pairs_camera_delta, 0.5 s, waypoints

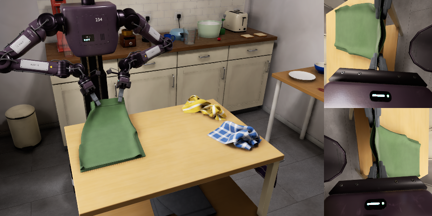R -347 -24 1531, 51 86 7, 32 -11 -94, 6. L -235 -44 1572, -14 98 -15, -31 10 94, 5. Base. Camera 1597, 0 -88 -47

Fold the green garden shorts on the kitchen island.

R: position x=-3 y=-23 z=-8 rotation rx=+8.9 ry=-1.6 rz=+3.1 grip=+1 | L: position x=-2 y=-23 z=-8 rotation rx=+9.0 ry=-1.6 rz=+2.9 grip=-5 | base forward=+0 left=+0 turn_left=+0.0
